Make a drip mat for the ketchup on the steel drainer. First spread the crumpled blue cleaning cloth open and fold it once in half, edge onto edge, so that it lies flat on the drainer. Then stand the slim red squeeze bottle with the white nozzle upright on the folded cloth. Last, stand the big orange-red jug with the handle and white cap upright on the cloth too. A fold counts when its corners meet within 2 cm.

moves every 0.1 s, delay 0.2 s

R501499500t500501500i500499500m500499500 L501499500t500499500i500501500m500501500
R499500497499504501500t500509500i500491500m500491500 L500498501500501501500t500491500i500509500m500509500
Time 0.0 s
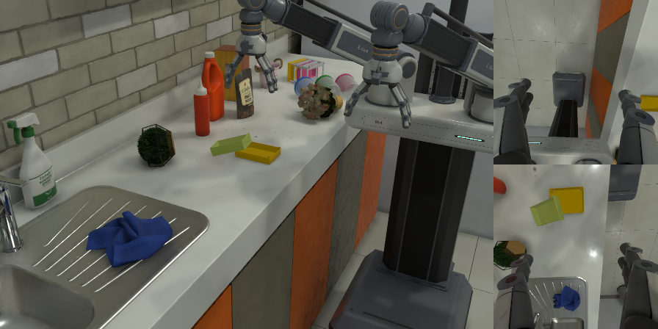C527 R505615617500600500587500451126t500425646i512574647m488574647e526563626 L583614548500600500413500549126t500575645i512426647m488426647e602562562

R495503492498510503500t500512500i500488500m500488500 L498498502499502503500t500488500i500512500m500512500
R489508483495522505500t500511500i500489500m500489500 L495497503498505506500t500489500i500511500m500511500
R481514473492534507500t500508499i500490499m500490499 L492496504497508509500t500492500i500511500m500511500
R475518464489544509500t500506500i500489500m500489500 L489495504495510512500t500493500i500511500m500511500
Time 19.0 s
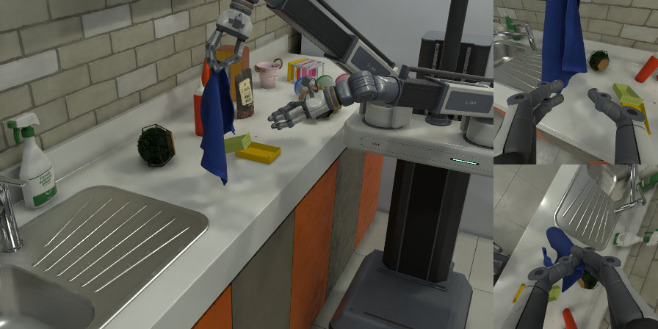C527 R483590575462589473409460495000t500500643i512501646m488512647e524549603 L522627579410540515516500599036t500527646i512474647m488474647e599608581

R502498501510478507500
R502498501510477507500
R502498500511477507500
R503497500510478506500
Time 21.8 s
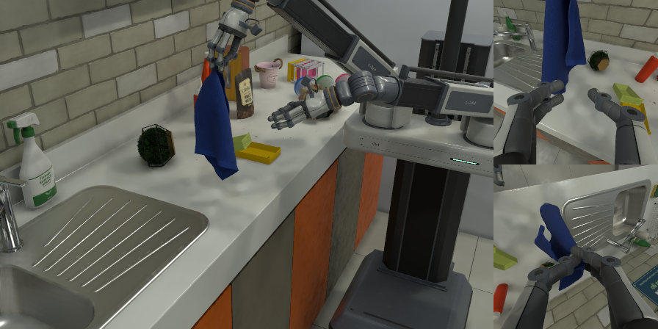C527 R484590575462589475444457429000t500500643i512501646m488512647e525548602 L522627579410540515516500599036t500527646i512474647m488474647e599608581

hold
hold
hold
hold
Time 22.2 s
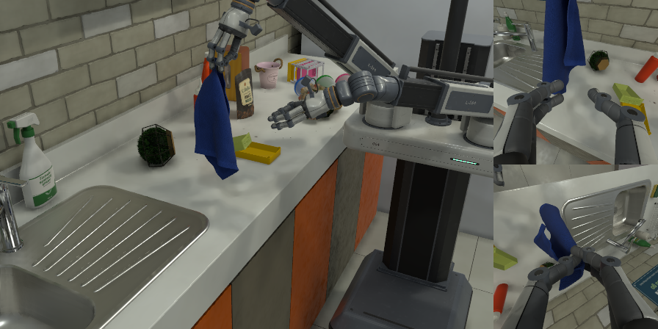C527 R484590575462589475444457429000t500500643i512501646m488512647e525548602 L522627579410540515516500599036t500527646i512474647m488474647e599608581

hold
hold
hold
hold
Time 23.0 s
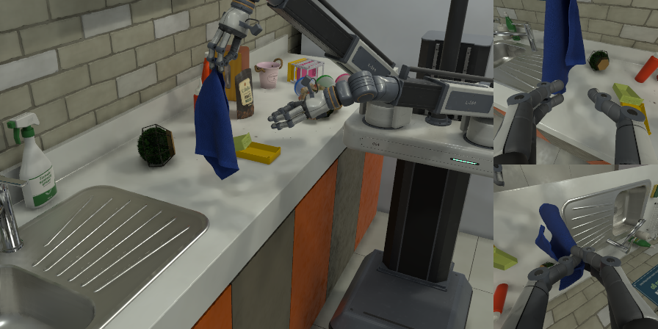C527 R484590575463589475444457429000t500500643i512501646m488512647e525548602 L522627579410540515516500599036t500527646i512474647m488474647e599608581

R503508504493498493500 L502505501500499500500
R503512504492497490500 L502508502
R504514504490496488500 L502511503500498499500
R503515505489495487500 L502512502
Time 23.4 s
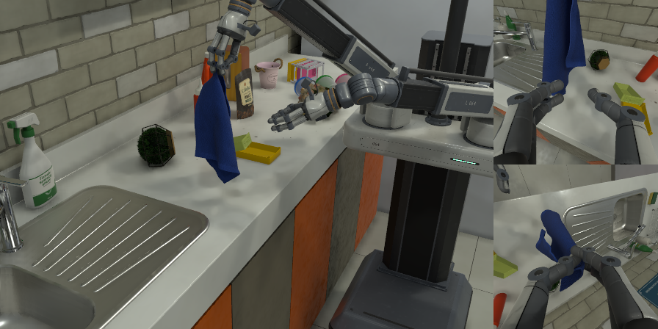C527 R485593576470590468443456431000t500500643i512501646m488512647e522550606 L522629579410540514515500599036t500527646i512474647m488474647e599609581

R504515505489495487500 L502511502
R504513504491496488500 L502508502500499500500
R503511503492496490500 L502507502
R502507503494497493500 L502505501
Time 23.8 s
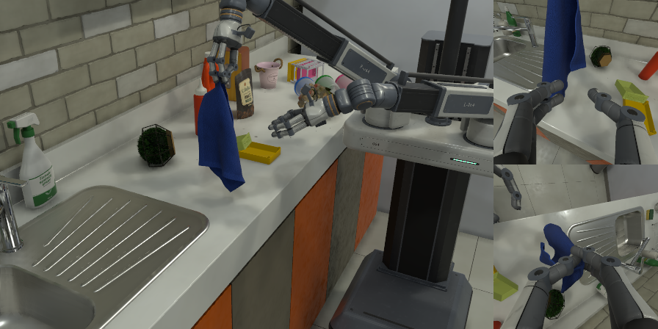C527 R486599577489588453439457434000t500500643i512501646m488512647e514557615 L522634580410541512514500599036t500527646i512474647m488474647e600613583

R502504502496498496500 L501503500
L501500500
R502499501500500499500
hold
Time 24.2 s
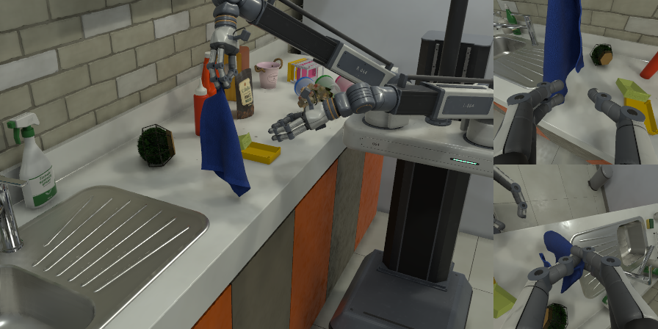C527 R487603578498584447438457435000t500500643i512501646m488512647e509562619 L522636580410541512513500599036t500527646i512474647m488474647e600615583

hold
hold
hold
hold
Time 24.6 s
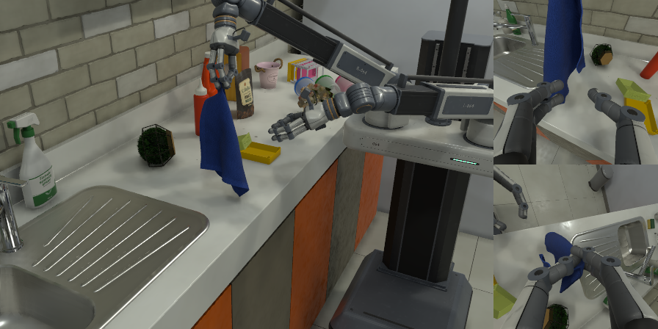C527 R487603578498585447437458435000t500500643i512501646m488512647e509562620 L522636580410541512513500599036t500527646i512474647m488474647e600615583

hold
hold
hold
hold
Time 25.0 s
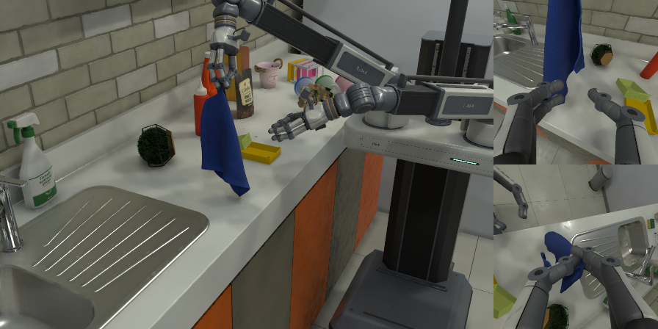C527 R487603578498585447437458435000t500500643i512501646m488512647e509562620 L522636580410541512513500599036t500527646i512474647m488474647e600615583

hold
hold
hold
hold
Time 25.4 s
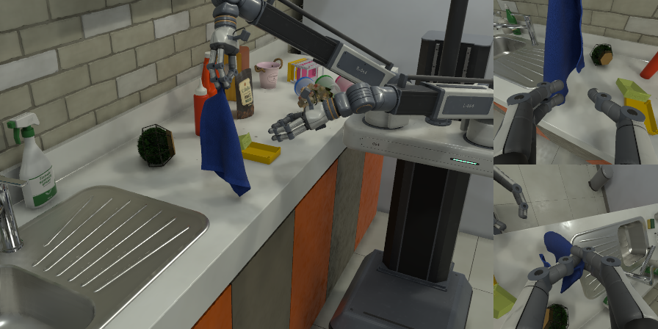C527 R487603578498585447437458435000t500500643i512501646m488512647e509562620 L522636580410541512513500599036t500527646i512474647m488474647e600615583

hold
hold
hold
L497499502499499500500
L492500503
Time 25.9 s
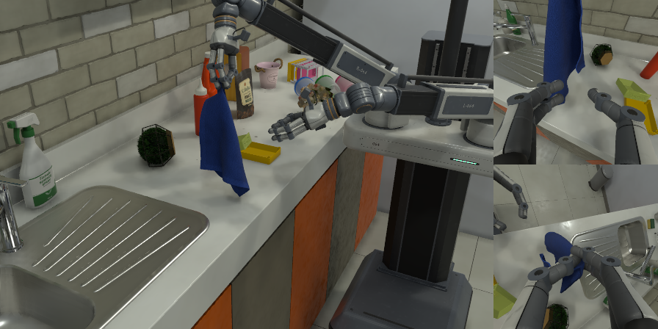C527 R487603578498585447437458435000t500500643i512501646m488512647e509562620 L522636580410541512513500599036t500527646i512474647m488474647e600615583

L483501506
L476502507500499499500
L470503509
L468504509500499499500
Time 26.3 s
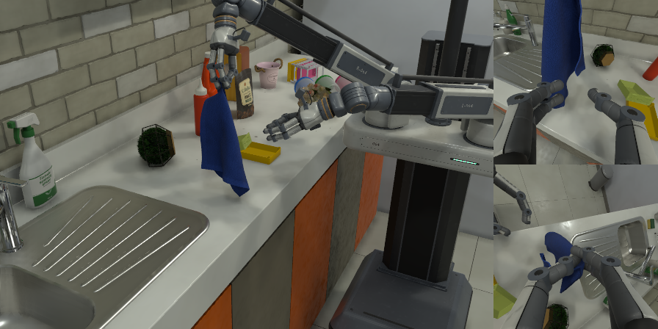C527 R487603578498585447437458435000t500500643i512501646m488512647e509562620 L518637581410542511512500599036t500527646i512474647m488474647e597615585

L469505509500499499500
L471506506
R502498500 L475507505
L478508503
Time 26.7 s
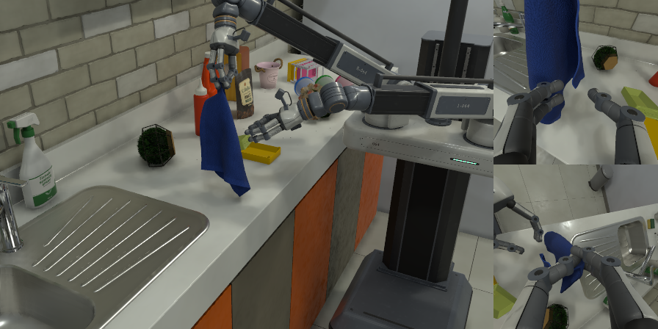C527 R487603578498585447437458435000t500500643i512501646m488512647e509562620 L505639585410543509510500599036t500527646i512474647m488474647e584616587

L481508503
L484508502
L488505501
L493502501
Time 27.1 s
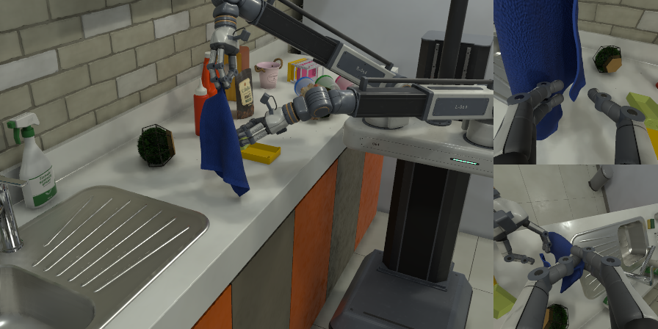C527 R487603578498585447437458435000t500500643i512501646m488512647e509562619 L495643586410543509510500599036t500527646i512474647m488474647e575619588

L497500501
hold
hold
hold
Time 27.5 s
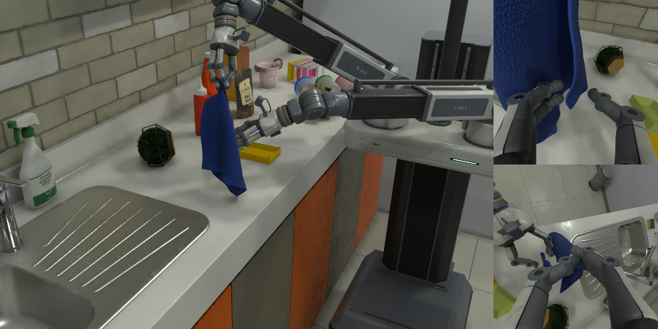C527 R487603578498585447437458435000t500500643i512501646m488512647e509562619 L492645586410543509510500599036t500527646i512474647m488474647e571620589

L502498500
hold
L502498499
hold
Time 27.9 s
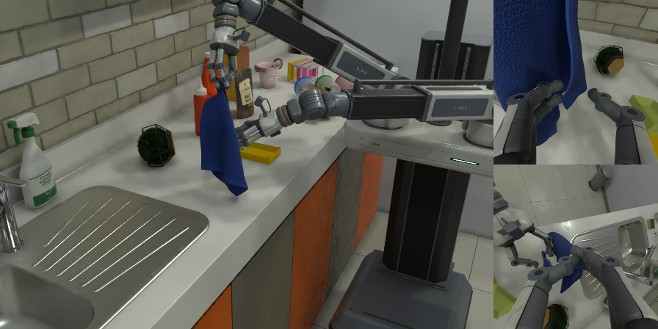C527 R487603578498585447437458435000t500500643i512501646m488512647e509562619 L492645586410543509510500599036t500527646i512474647m488474647e571620589

L502498500
hold
hold
hold
Lt500499500i500501500m500501500
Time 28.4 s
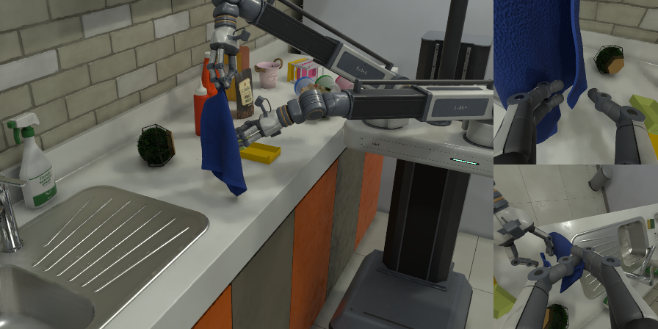C527 R487603578498585447437458435000t500500643i512501646m488512647e509562619 L492644586410543509510500599036t500527646i512474647m488474647e571620588

L502498500t500494500i500505500m500505500
hold
Lt500494500i500505500m500505500
Lt500494500i500505500m500505500
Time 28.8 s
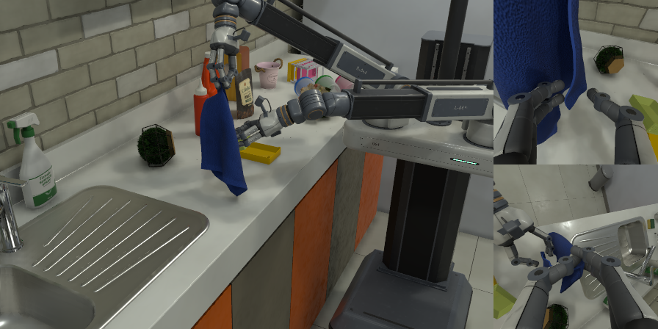C527 R487603578498585447437458435000t500500643i512501646m488512647e509562619 L492644586410543509510500599031t500524646i512477647m488477647e571620589

Lt500495500i500505500m500505500
Lt500495500i500505500m500505500
Lt500495500i500505500m500505500
Lt500495500i500505500m500505500
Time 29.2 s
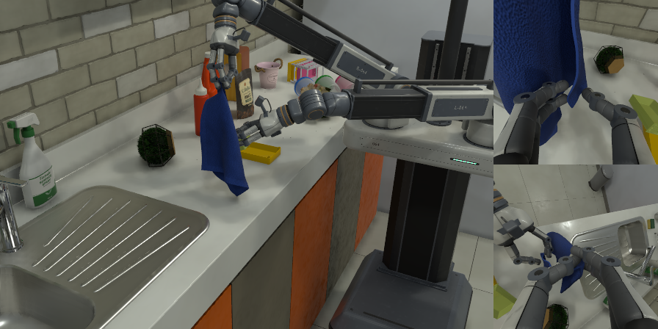C527 R487603578498585447437458435000t500500643i512501646m488512647e509562619 L492644586410543509510500599018t500517646i512482647m488482647e571620588

Lt500495500i500505500m500505500
Lt500495500i500505500m500505500
Lt500495500i500505500m500505500
Lt500495500i500505500m500505500
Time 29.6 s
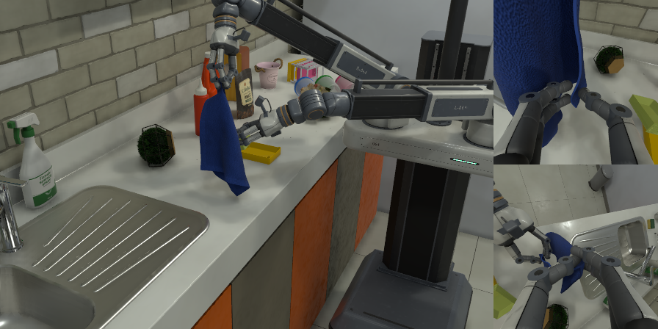C527 R487603578498585447437458435000t500500643i512501646m488512647e509562619 L492644586410543509510500599007t500511646i512488647m488488647e571620588

Lt500495500i500505500m500505500
Lt500495500i500505500m500505500
Lt500494500i500506500m500506500
Lt500497499i500507499m500507499
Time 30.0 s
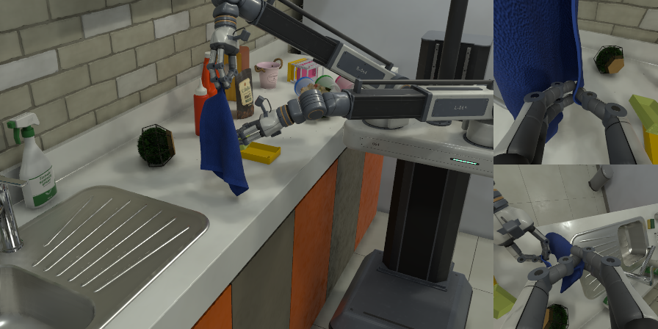C527 R487603578498585447437458435000t500500643i512501646m488512647e509562619 L492644586410543509510500599000t500507646i512492647m488492647e571620588

Lt500490495i500508496m500508496
Lt500478488i500517491m500517491
Lt500469480i500524486m500524486
Lt500467479i500526486m500525486
hold
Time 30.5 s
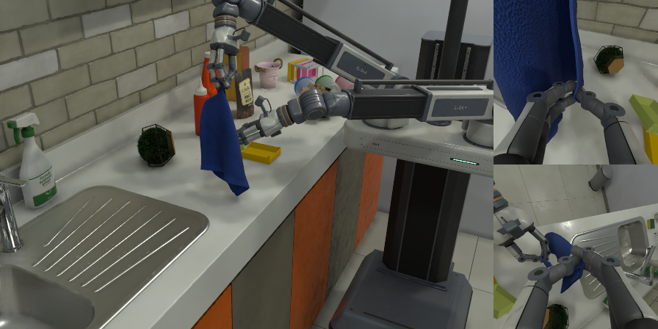C527 R487603578498585447437458435000t500500643i512501646m488512647e509562619 L492644586410543509510500599000t500506647i512494648m488494647e571620588

Lt500469479
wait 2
R497500499500504501500 L501495496497499500500
R490503497500510501500 L500490490493499501500
R480508494500519500500 L498483480487498501500
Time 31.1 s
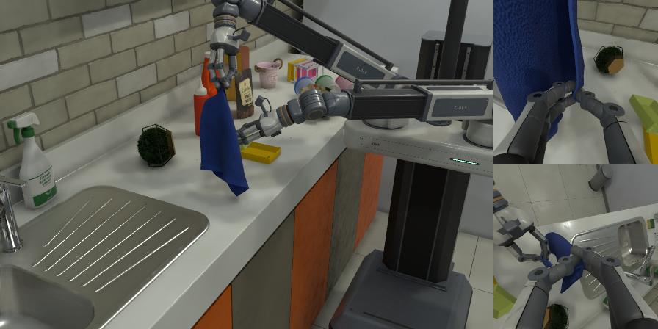C527 R487603578498585447437458435000t500500643i512501646m488512647e509562619 L492644586410543509510500599000t500505646i512494647m488495647e571620588

R472512492500526500500 L497477471482497502500
R465515490499532501500 L496472465478496501500
R462517489498535502500t500512493i500489494m500486494 L495470462476496501500
R461517489495536503500t500515491i500486492m500484493 L495469462475496500500
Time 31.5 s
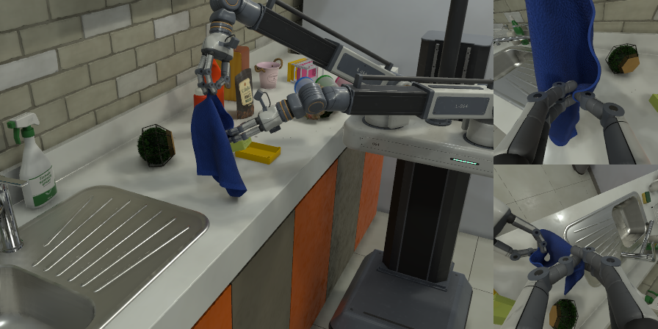C527 R477607576483585450421458455000t500500643i512501646m488512647e508565617 L491638577409542498507520598000t500505646i512494647m488495647e570616587

R461517489493535504500t500517489i500484491m500482492 L495470462475496499500
R464516490492533505500t500520488i500483490m500480491 L496471464477496498500i500525486
R467514490492530505500t500522485i500481488m500478489 L497473467479496498500
R475510493493523504500t500523484i500480488m500477488 L498480475484496499500
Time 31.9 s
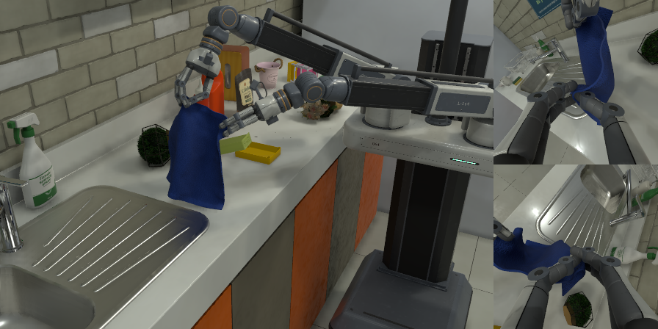C527 R460615571458581459412453499000t500500643i512500646m488512647e507573609 L488626561410539479503551586000t500505646i512495647m488495647e567608583

R484506495495515503500 L499485484489497499500
R493502499497508502500t500520486i500483490m500479490 L500492493
Rt500515491i500488494m500483493
Rt500510495i500492496m500488495 L502499500
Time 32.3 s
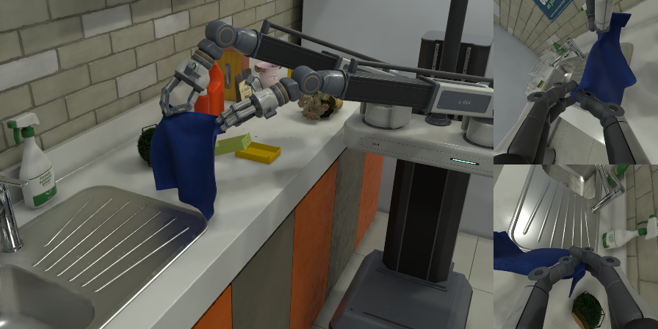C527 R450619569444576467418451527000t500500643i512498645m488512647e505580602 L487619551412536468501567574000t500505646i512494647m488495647e564603580

Rt500509495i500493496m500489495
hold
Rt500509495
hold
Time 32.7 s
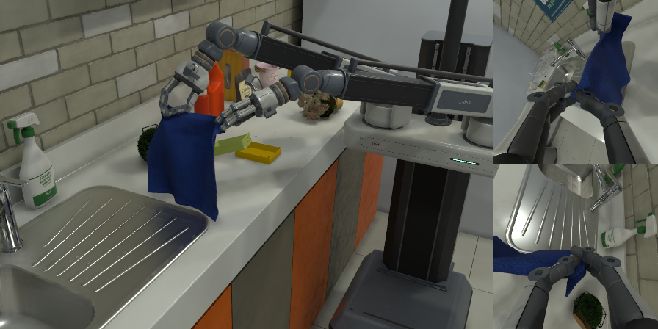C527 R450619569443575467418450529000t500500643i512500646m488512647e506581601 L487619551413536468500567574000t500505646i512494647m488495647e563602580

R502497500
L501498501
hold
R502498501
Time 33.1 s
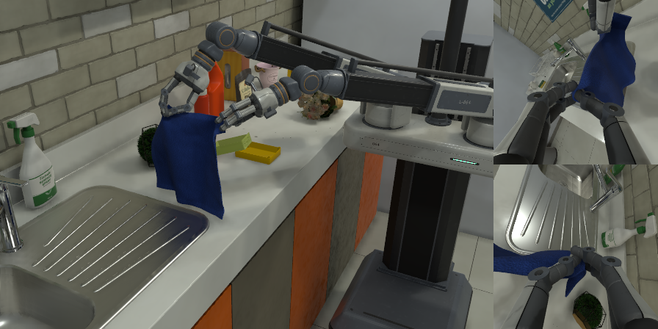C527 R450619569443575467418450529000t500500643i512501646m488512647e506581601 L487619551413536468500567574000t500505646i512494647m488495647e563602580

L502498501
hold
hold
R503502503501500498500 L503503503500500498500
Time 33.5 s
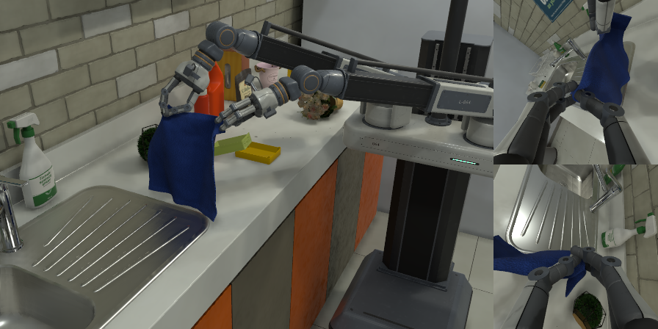C527 R450619569443575467418450529000t500500643i512501646m488512647e506581601 L487619551413536468500567574000t500505646i512494647m488495647e563602580

R504508506503500496500 L504509506501501496500
R506518511505500494500 L507518511503501492500
R508526516506500491500 L509525515506501489500
R511530522508500488500 L512529521507501486500
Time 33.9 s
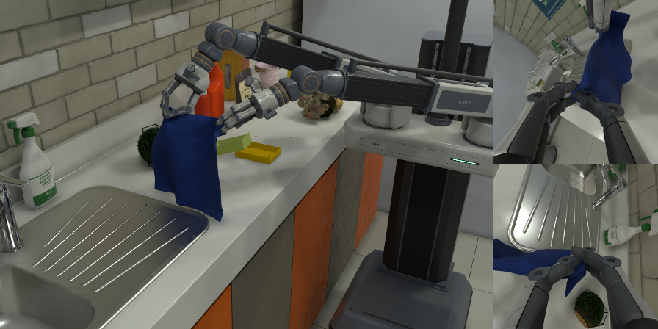C527 R451622570446578469416453527000t500500643i512501646m488512647e505581601 L487622553414540469503566575000t500505646i512495647m488495647e563603581

R513530527509500486500 L514529525508501484500
R515528531509500486500 L516527530508501483500
R516526533509501485500t500510494i500490495m500488495 L517525534508501484500
R516524535510501485500t500509495 L517524536508501484500
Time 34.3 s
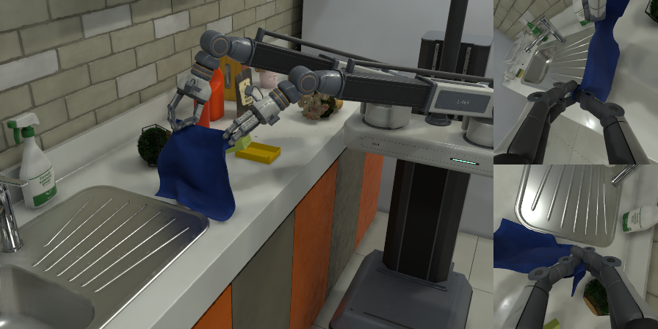C527 R454633578457587476410463524000t500500643i512501646m488512647e502586604 L491633560421556474515558580000t500504646i512495647m488495647e563604584

R517524535510500485500t500510495 L517524536507501484500
R517526535508500486500t500513493i500488494m500485494 L517525534507501485500
R516527534507500488500t500512493m500486494 L517527533506501487500
R515530532505500491500t500509495i500491495m500489495 L516530531505501490500t500470480
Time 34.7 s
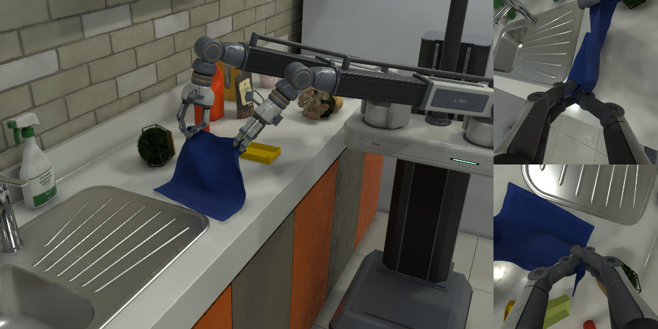C527 R461644592476596488404479520000t500500643i512500646m488512647e498591609 L498644574436574481527545585000t500504646i512494647m488495647e561604592

R515532530504500493500 L515532530504501492500
R515533529503500494500 L515534529504501493500
R515534529503500495500 L515533528504501494500
R514534529503500495500 L515534528503501494500
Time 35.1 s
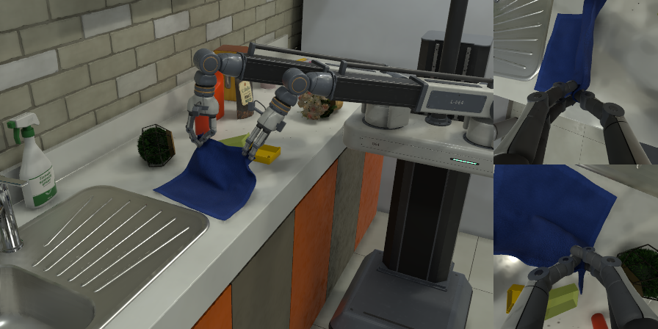C527 R468658606491599496402492519000t500500643i512500646m488512647e497600617 L505659588448585488535534588000t500504646i512494647m488495647e561610600

R514533528502500495500 L515533528503500494500
R514529527502500496500 L514530527503500495500
R513524525502500497500 L513525525503500496500
R511516519 L510517519
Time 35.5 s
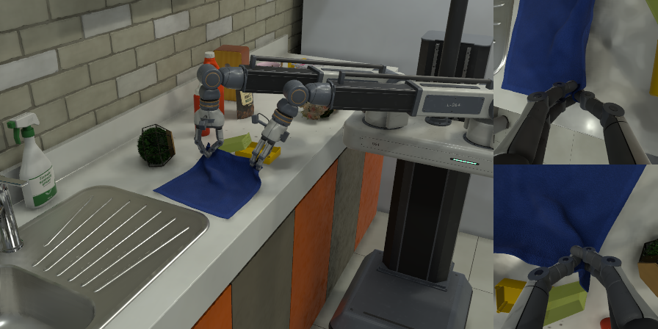C527 R473672618498600499402498519000t500500643i512500646m488512647e498612626 L511673599456589492538527589000t500504646i512494647m488495647e562620607

R507509513 L507509513
R504503506 L504503506
hold
hold
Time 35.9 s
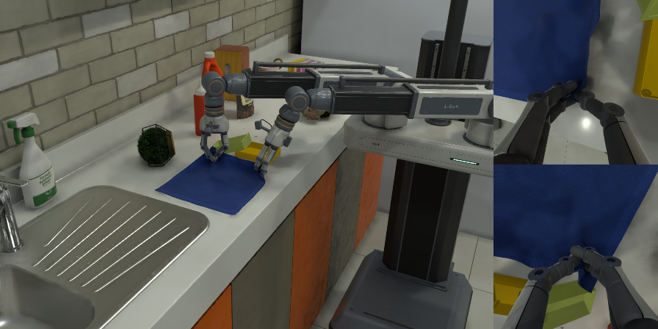C527 R477679624500600500402500519000t500500643i512500646m488512647e501619632 L514680606458590494539524589000t500504646i512494647m488495647e565626613

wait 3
R501499500 L501498499
hold
hold
R501498500 L501499500
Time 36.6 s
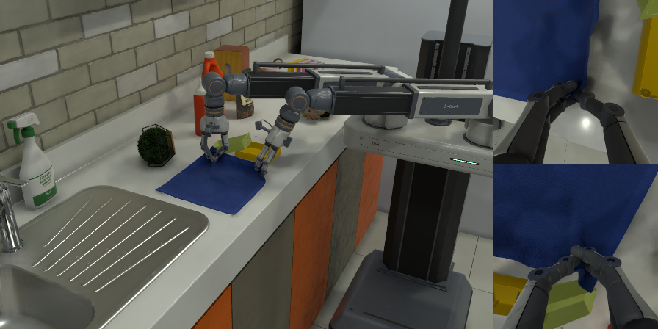C527 R477679625500600500402500519000t500500643i512500646m488512647e501620632 L514680606458591494539524589000t500504646i512494647m488495647e565626613

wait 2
R500496497500501500500 L500496498500501499500
R498493494 L498492494500501498500
R496487489500502499500 L495487488500502497500
R494483485500503499500 L493483484499502496500
R491481481499503500500 L491480479499502496500
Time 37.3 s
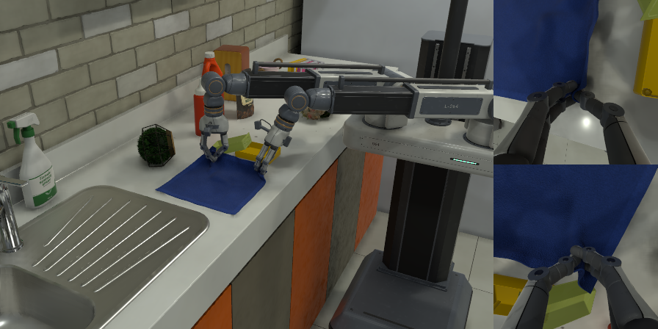C527 R476678624500600500402500520000t500500643i512500646m488512647e501619631 L513679605459591494540523589000t500504646i512494647m488495647e564625612

R489481478499503501500 L490479476498502498500
R488483475 L489482473498502501500
R488486473500501501500 L488486472497501505500
R487490472499500502500 L488490470496500508500
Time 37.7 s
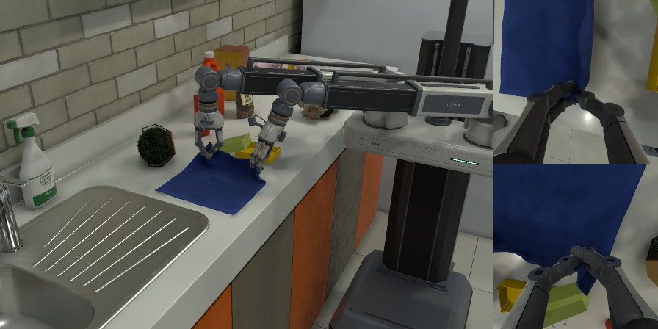C527 R473672617500600500403500524000t500500643i512500646m488512647e496613625 L510672597463593494543523587000t500504646i512494647m488495647e557618605

R487493472498500503500 L488494469496499510500
R487498471497500505500 L488499470496500510500
R487502472496500507500 L488504470495500510500
R488507472495500509500 L488508471495499510500
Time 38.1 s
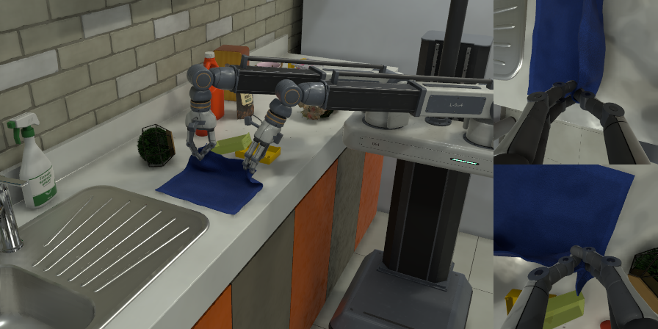C527 R467668606498600499403498524000t500500643i512500646m488512647e491610616 L504668585455589490541531586000t500504646i512494647m488495647e556617597

R489510473495500510500 L488511470495499510500
R489513474495500510500 L489514471495499510500
R489514475495500510500 L489515473495500511500
R491515477495501509500 L491517476495499511500
